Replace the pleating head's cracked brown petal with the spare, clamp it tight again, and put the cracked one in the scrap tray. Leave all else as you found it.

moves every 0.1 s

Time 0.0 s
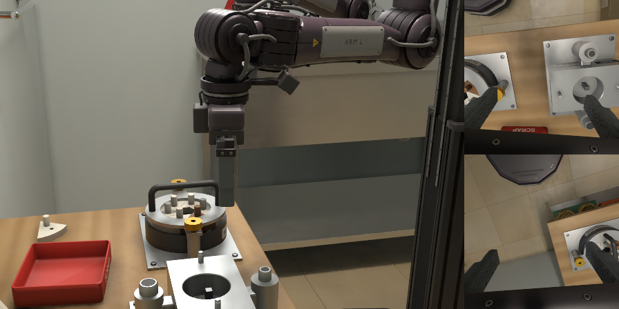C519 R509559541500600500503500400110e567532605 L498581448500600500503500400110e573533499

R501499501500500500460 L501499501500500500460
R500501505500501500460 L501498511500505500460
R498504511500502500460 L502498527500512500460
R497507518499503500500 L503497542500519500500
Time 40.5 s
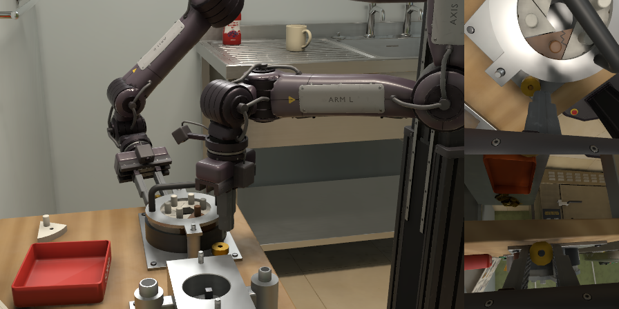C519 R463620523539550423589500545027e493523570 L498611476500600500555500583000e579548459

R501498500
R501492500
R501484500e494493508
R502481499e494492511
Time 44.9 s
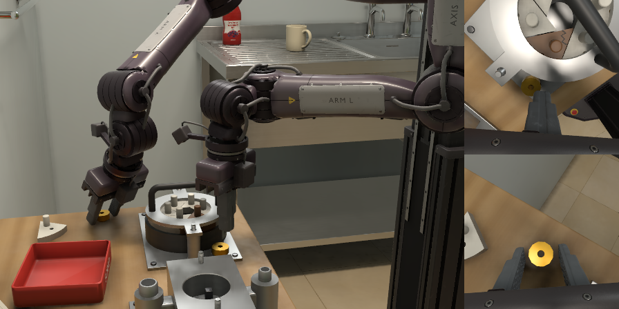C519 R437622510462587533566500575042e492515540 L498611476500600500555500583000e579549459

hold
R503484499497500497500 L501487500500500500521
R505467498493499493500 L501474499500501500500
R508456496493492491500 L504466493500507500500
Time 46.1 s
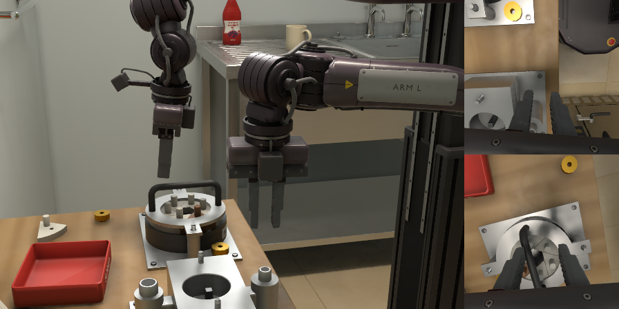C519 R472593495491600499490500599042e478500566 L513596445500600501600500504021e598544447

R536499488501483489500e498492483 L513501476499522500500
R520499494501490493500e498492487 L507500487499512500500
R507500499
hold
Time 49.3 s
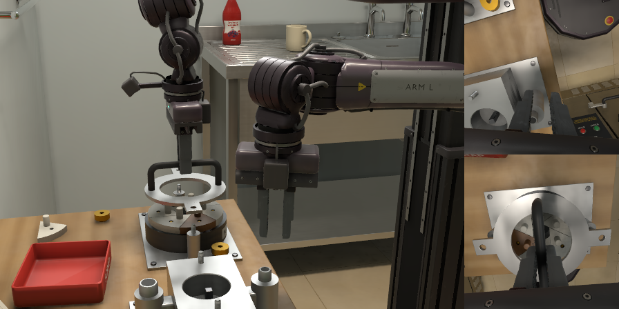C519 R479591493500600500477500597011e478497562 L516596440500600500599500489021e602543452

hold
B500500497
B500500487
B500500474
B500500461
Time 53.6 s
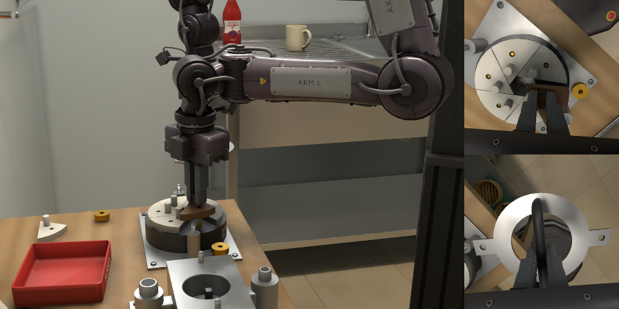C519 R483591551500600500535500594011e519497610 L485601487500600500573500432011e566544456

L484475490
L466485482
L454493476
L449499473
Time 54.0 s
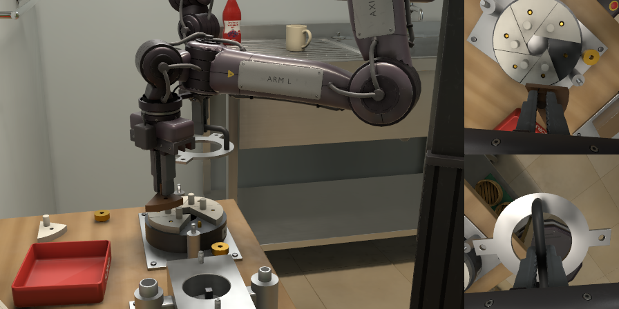C519 R483591551500600500535500594011e519497610 L468596478500600501573500432011e555546457

L448501472
L449503471499500501500
L451509472
L455516474
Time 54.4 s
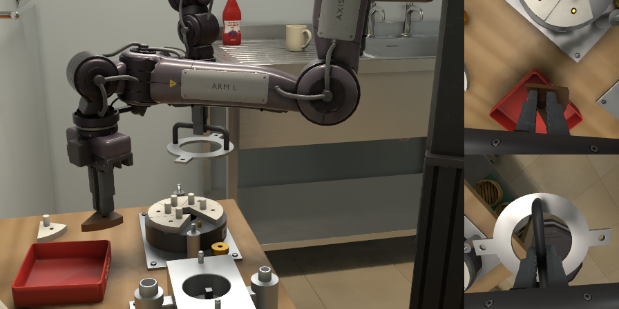C519 R483591551500600500535500594011e519497610 L446600466501600500573500432011e536548465

L467522482
L481525490
L493517496
hold
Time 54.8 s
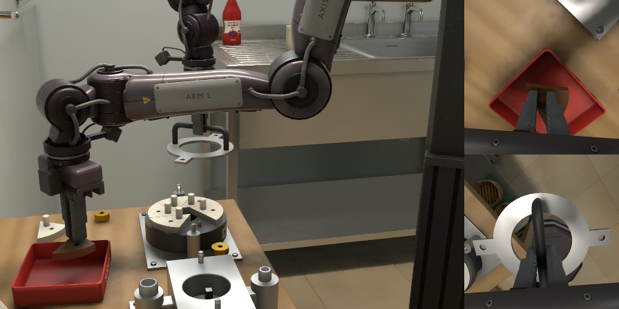C519 R483591551500600500535500594011e519497610 L438608462500600500573500432011e526547470

L501499500
hold
L501501500
L503509498
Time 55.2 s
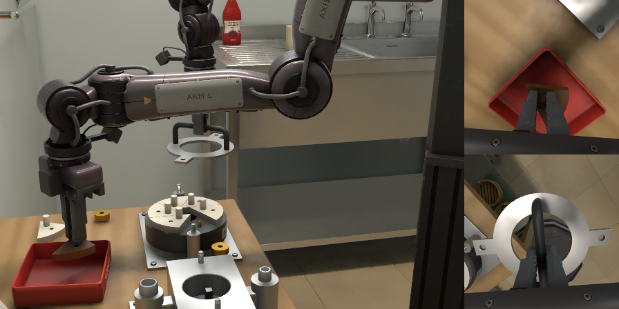C519 R483591551500600500535500594011e519497610 L438609461500600500573500432011e526547470

L505517497
L504518498
L502514500
L501510500
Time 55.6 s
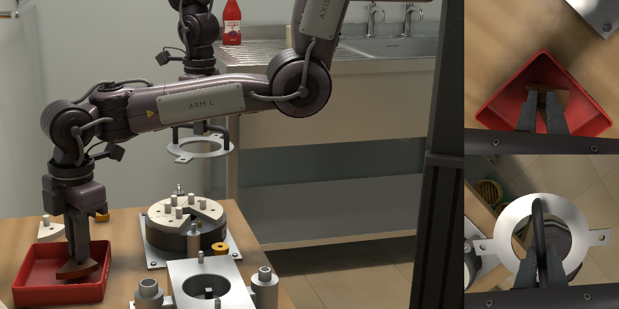C519 R483591551500600500535500594011e519497610 L439617460500600500573500432011e526547473

L502508501500500500524
L502504501
hold
L501499500
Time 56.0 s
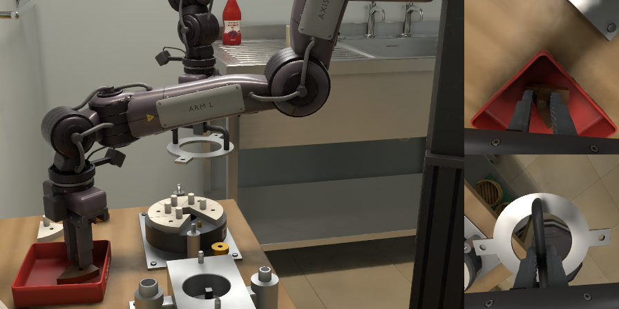C519 R483591551500600500535500594011e519497610 L439618461500600500573500432029e526547474

hold
hold
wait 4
L502498500
hold
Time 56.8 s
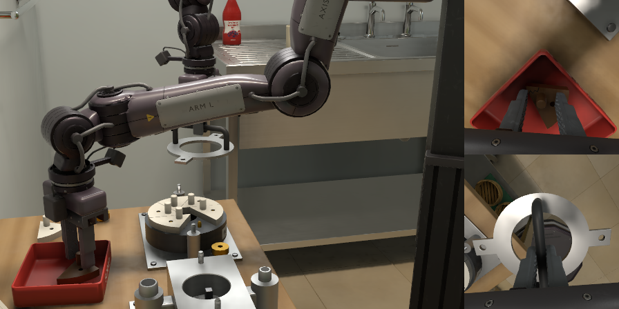C519 R483591551500600500535500594011e519497610 L439618460500600500573500432035e526547474

hold
hold
L501485501
L499472505500499500500
L489475519500495500500
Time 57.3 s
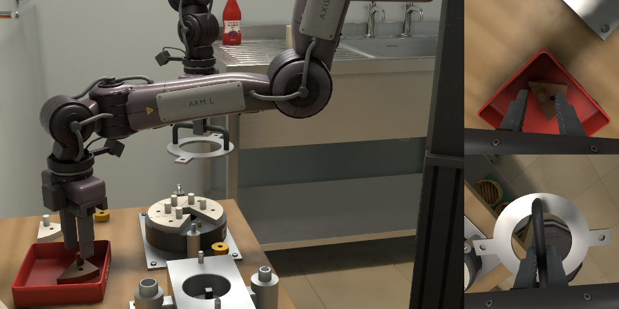C519 R483591551500600500535500594011e519497610 L439612461500600500574500432035e527547472

L479485534500490500500
L472493545500488500500
L469498549500487500500
L468499550500487500500
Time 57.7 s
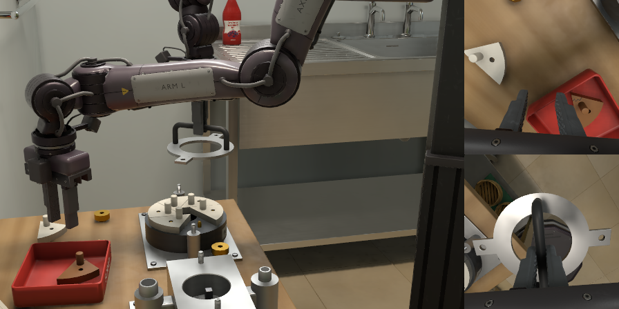C519 R483591551500600500535500594011e519497610 L427609479500600500584500446035e514542477

L470499548500487501500
L475499540500489501500
L482498531500492501500
L491498517
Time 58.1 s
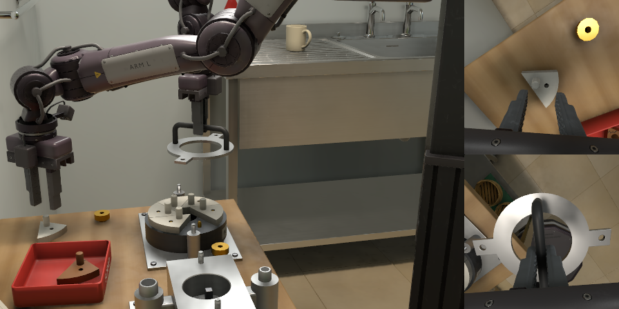C519 R483591552500600500535500594011e519497610 L414609496500600499592500461035e499532487

L499499505501499500500
hold
L502498499
L502498500500500501500
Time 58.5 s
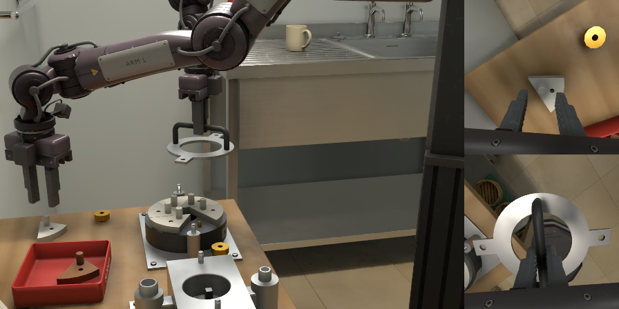C519 R483591551500600500535500594011e519497610 L414609498500600500593500462035e498531488

hold
L502503500500500500494
L501511499
L501515498
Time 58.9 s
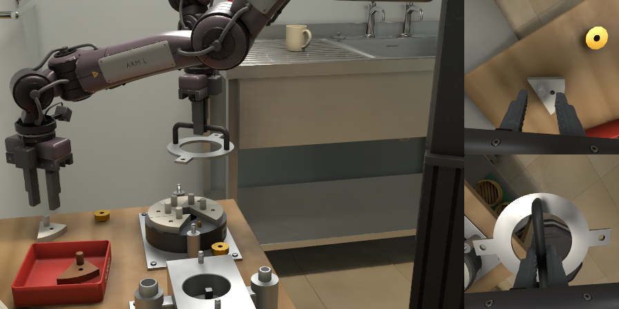C519 R483591551500600500535500594011e519497610 L414612498500600500593500462035e498531488

L502514499
L502512499
L502511500
L502508500
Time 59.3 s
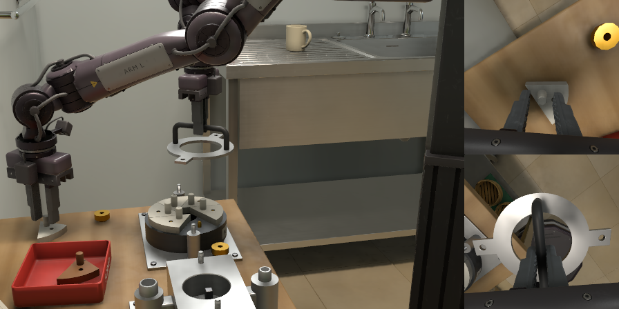C519 R483591551500600500535500594011e519497610 L414618497500600500593500462029e495529488

hold
hold
L502498500500500500472
hold
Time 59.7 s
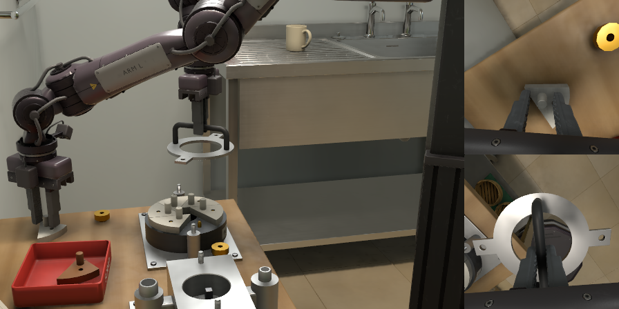C519 R483591551500600500535500594011e519497610 L414620497500600500593500462028e495528488

hold
hold
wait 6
L503498500
hold
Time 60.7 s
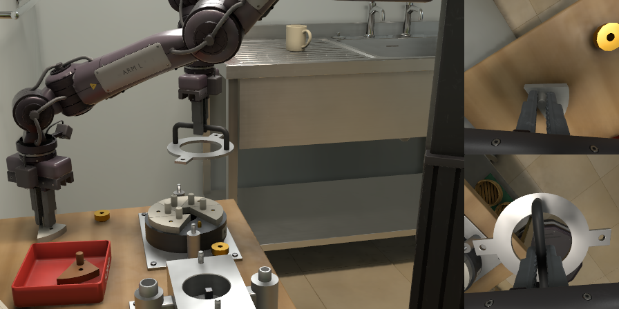C519 R483591551500600500535500594011e519497610 L414620497500600500593500462010e495528488

L503498500
hold
hold
L502489500
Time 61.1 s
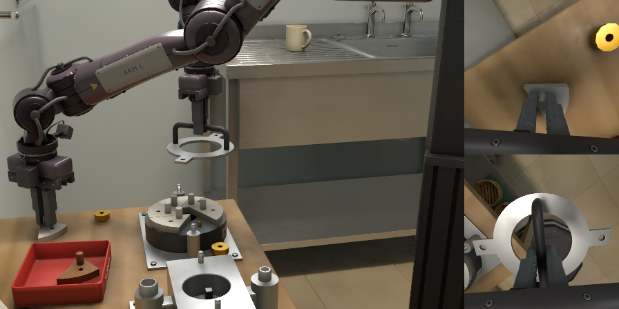C519 R483591551500600500535500594011e519497610 L414620497500600500593500462010e495529488

L502480500
L502477500
L503480499
L502487500
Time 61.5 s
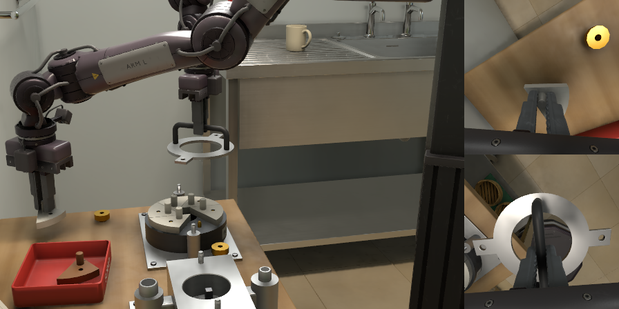C519 R483591551500600500535500594011e519497610 L414611498500600501593500462010e498531488

hold
hold
hold
hold
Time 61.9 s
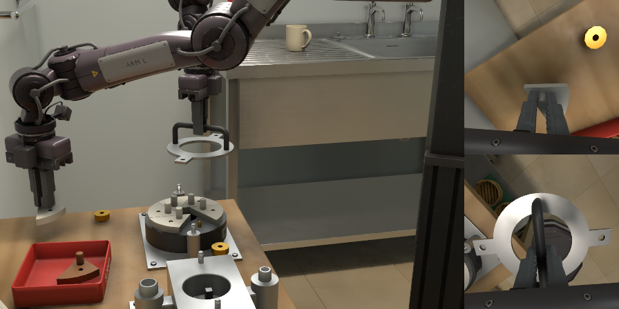C519 R483591551500600500535500594011e519497610 L414610498500600500593500462010e498531488

hold
L510483497
L520469495
L533467493499503500500
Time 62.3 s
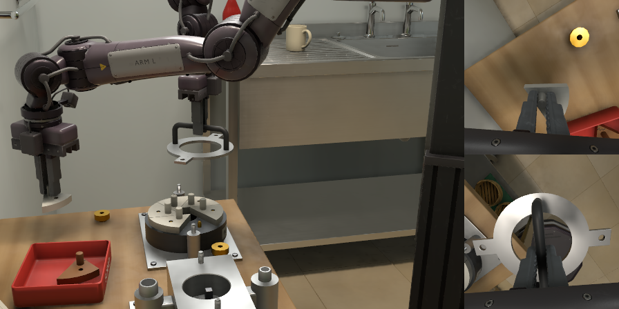C519 R483591551500600500535500594011e519497610 L419602496500600500592501462010e503535486

L545473492499507500500
L555485492500511500500
L559495492500513499500
L559499491500514499500
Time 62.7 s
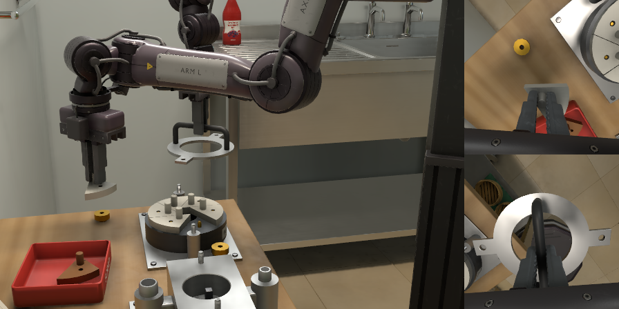C519 R483591551500600500535500594011e519497610 L442596493499600500584501446010e521546470

L559500490500514499500
L560500490500514499500
L559500491500514499500
L559500491500515499500
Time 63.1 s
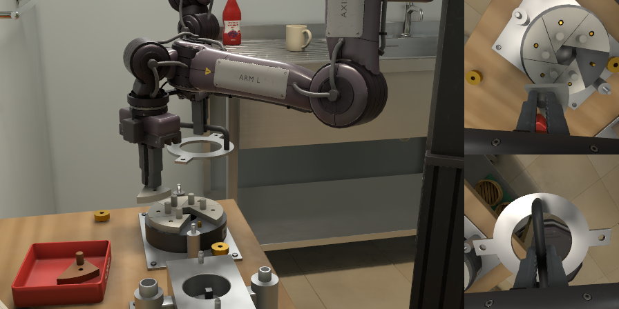C519 R483591551500600500535500594011e519497610 L468596489500600501571501429010e543547456

L557501490499514500500
L545507492499511500500
L530514496500507499500
L515517499500503499500
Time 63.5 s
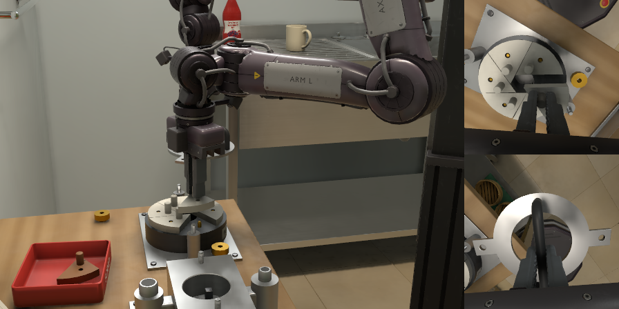C519 R483591551500600500535500594011e519497610 L485601486500600500560500420010e561544452

L505517500
L501510500
hold
L502499499
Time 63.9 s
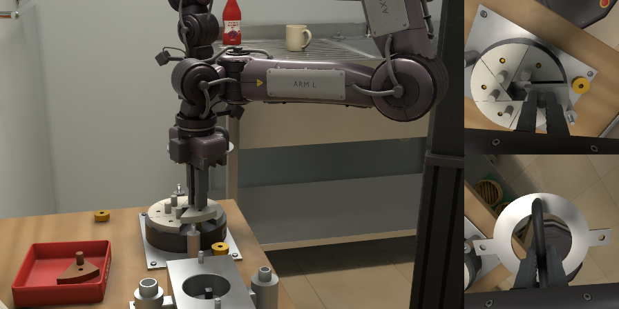C519 R483591551500600500535500594011e519497610 L485604486500600500560500420010e564544456

hold
hold
hold
L499500500
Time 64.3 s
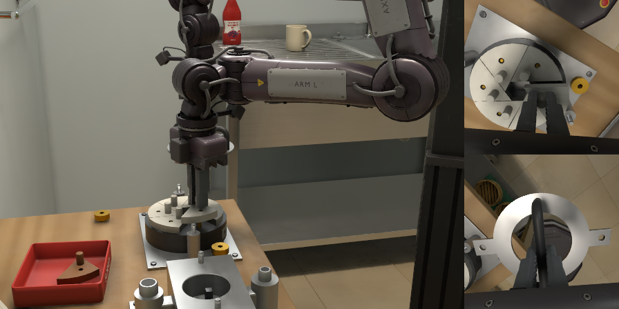C519 R483591551500600500535500594011e519497610 L485605486500600500560500420010e564544456

L498500500
hold
hold
hold
L502503501500501501500
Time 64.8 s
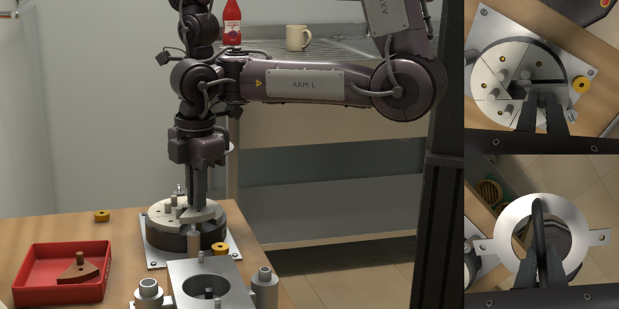C519 R483591551500600500535500594011e519497610 L485605486500600500560500420010e564544457

L503506501
L503505501
L501503501
L500503501
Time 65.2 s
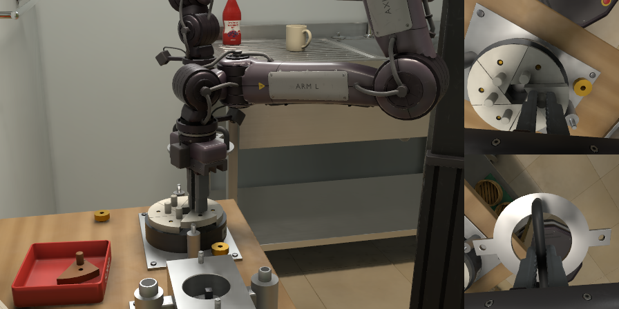C519 R483591551500600500535500594011e519497610 L485607487500600500559500419010e565544460

L501504501
L501505501
L501506500
hold
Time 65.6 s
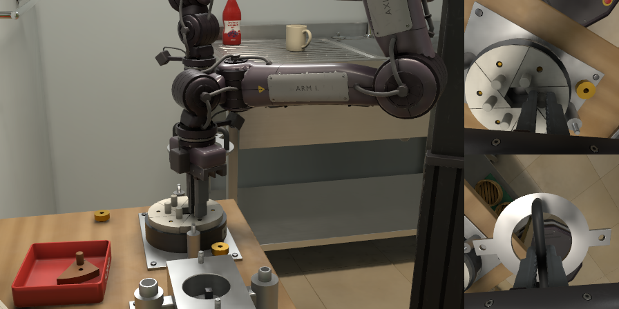C519 R483591551500600500535500594011e519497610 L485610487500600500559500419010e566544463

L502501500
hold
hold
L502501500500500500510
hold
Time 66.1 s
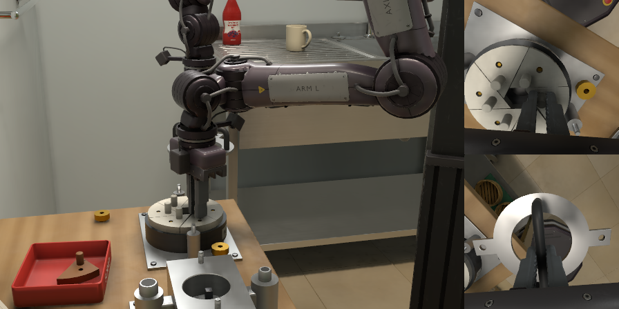C519 R483591551500600500535500594011e519497610 L485610487500600500559500419010e566544463

hold
hold
L501499500
hold
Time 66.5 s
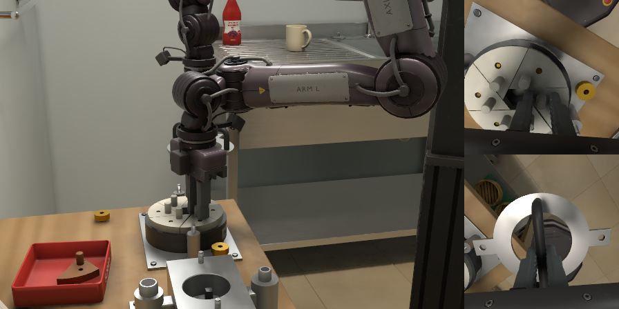C519 R483591551500600500535500594011e519497610 L485610487500600500559500419020e566544463

L500493500
L500482500
L500473500
L501468499
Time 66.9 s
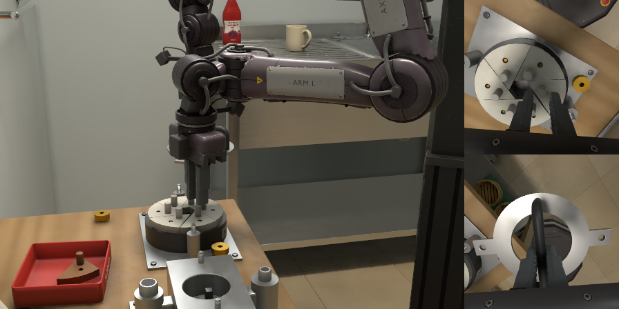C519 R483591552500600500535500594011e519497610 L485601487499600500559500419020e563544455

L502474499
L502488500
L502497501
hold
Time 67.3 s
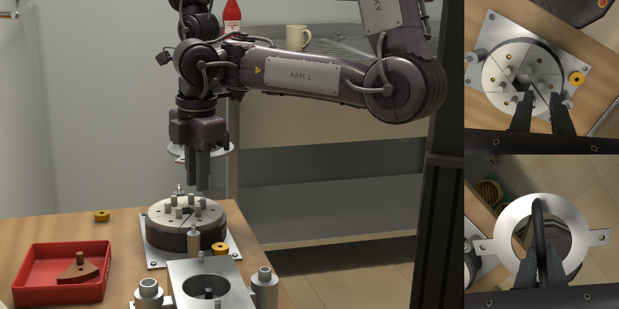C519 R483591551500600500535500594011e519497610 L485596487500600500559500419020e560543447

hold
hold
hold
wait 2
B500500503
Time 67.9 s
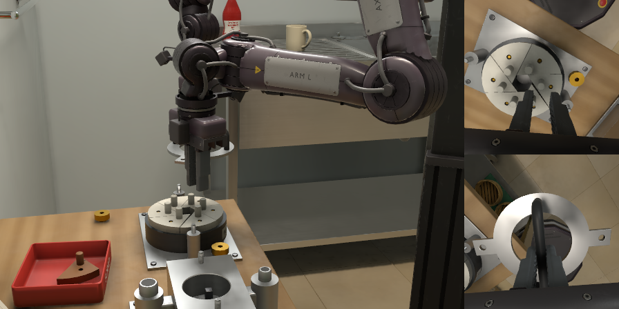C519 R483591551500600500535500594011e519497610 L485596487500600500559500419020e560543447

B500500513
B500500526
B500500539
L501500499 B500500550
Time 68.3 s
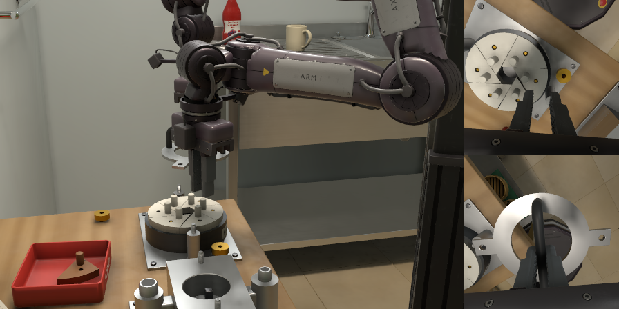C519 R480591543500600500526500597011e513497605 L488596479500600500566500425020e565543446

B500500560
B500500567
B500500571
B500500573
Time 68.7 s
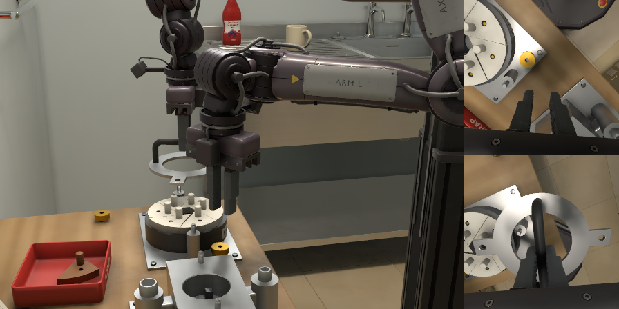C519 R477591521500600500505500600011e496497590 L498597460500600500580500441020e579543445

B500500572
B500500569
B500500563
B500500555
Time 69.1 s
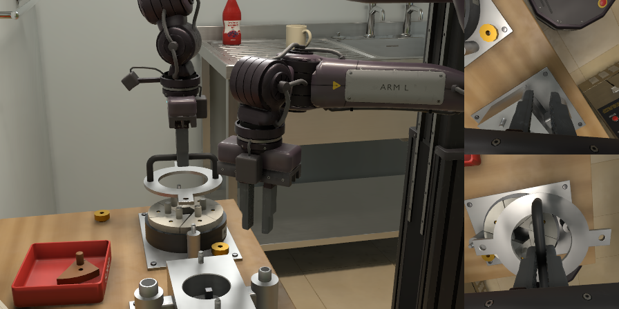C519 R478591500500600500485500599011e482497571 L511597445500600500591500458020e594543447

B500500544
B500500532
B500500519
hold
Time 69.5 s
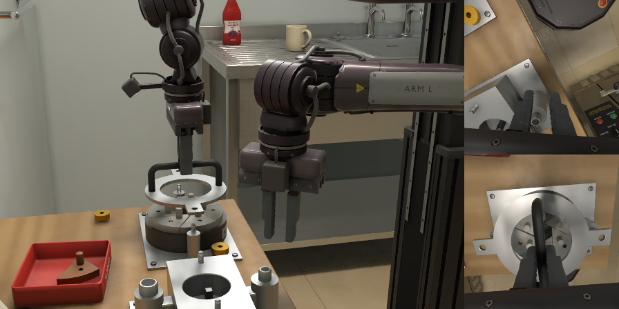C519 R480591492500600500476500597011e477497561 L518597440500600500594500466020e601543449

hold
R500505504500501500500 L497500506500482500521 B500500500
R500511505500502500500 L494501511500463500500
R500513504 L493501511500457500500
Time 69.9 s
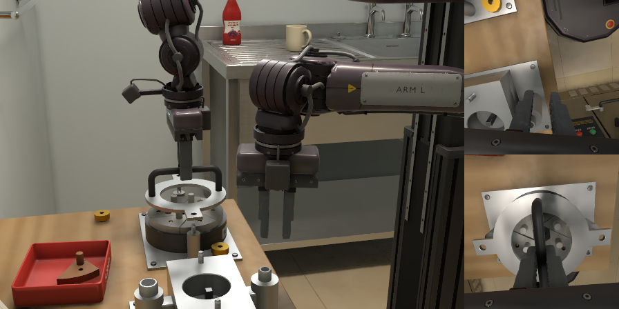C519 R479595493500600500478500598011e478498561 L516597443500600500600500501020e599544446

R500510501 L493501511500456500500
R501508501 L494501512500456500500e486503493
R501508501 L494501512501457500500e489503499
R502508501 L494501512500457500500e490503502
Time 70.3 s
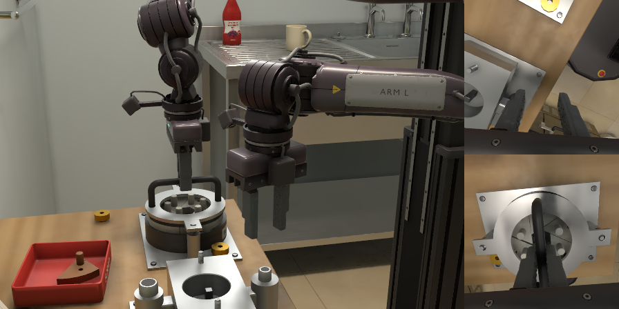C519 R479600493500600500478500598011e478500560 L512598447500600500578500563041e594544442

R501507501 L494501511500460500500e491503501
R500504501 L496500507500475501500e493502501
Le496501501
L500499500500499500500
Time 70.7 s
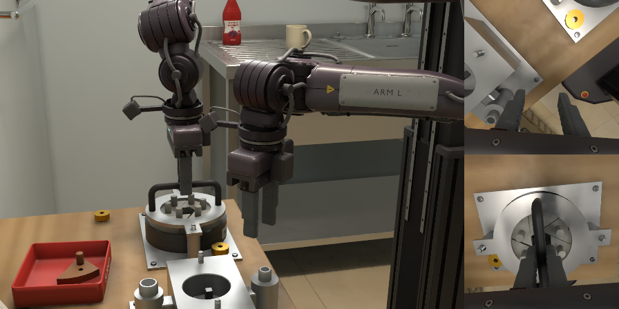C519 R479601493500600500478500598011e479501560 L511598449500600500555500583041e591545441

hold
L501500501
R501501501500500500530 L501500501
hold
hold
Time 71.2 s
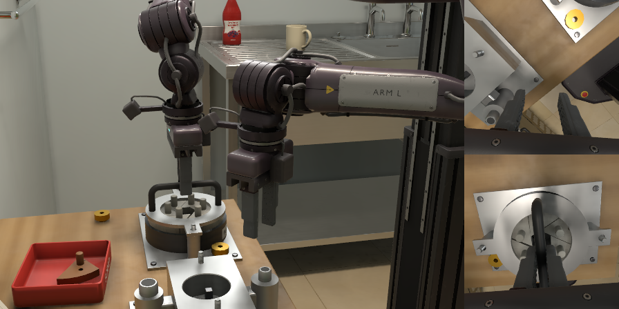C519 R479601493500600500478500598011e479501560 L511598449500600500556500583041e591545441

hold
hold
hold
hold
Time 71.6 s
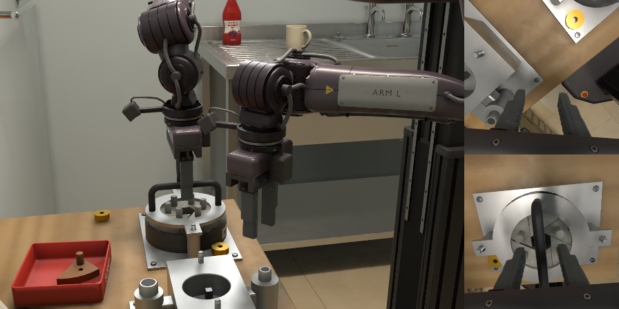C519 R479602493500600500478500598041e479502560 L510598449500600500556500583041e591545441

hold
R501497501 L500499502500500500497
R500485501 L496500506500498500500
R496474502499502500500 L491501512500496500500
